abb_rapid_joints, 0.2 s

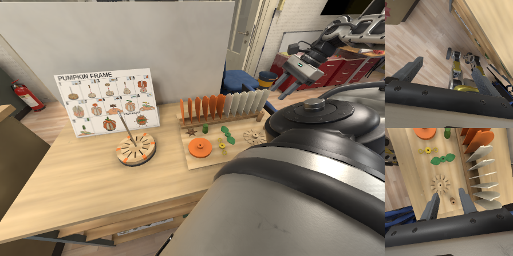R joints 61 132 -77 88 -50 77 -102, 150 -626 246, 31 19 -93, 80 -59 14, 44. L joints 108 71 -78 134 -65 106 -112, 280 250 302, 0 0 -100, 0 -100 0, 110. Torso joints 450. Base. Head -48 45. Camera 94 -60 505, 47 -52 -71, -74 -67 0
T_ROB_R: MoveAbsJ [61.1,131.8,-77.3,87.9,-49.5,76.8,-102.4], vmax, fine, tool0;
T_ROB_R: g_MoveTo 43.5;
T_ROB_L: MoveAbsJ [107.7,70.9,-77.6,134.3,-64.7,106.0,-112.2], vmax, fine, tool0;
T_ROB_L: g_MoveTo 110.0;
Set_torso [450.0];
Set_base [0.0,0.0,0.0];
Set_head [-47.9,45.1];

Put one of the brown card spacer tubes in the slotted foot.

T_ROB_R: MoveAbsJ [71.5,129.9,-93.6,78.2,-40.5,71.5,-102.2], vmax, fine, tool0;
T_ROB_L: MoveAbsJ [107.7,70.8,-77.7,134.3,-64.8,106.0,-112.2], vmax, fine, tool0;
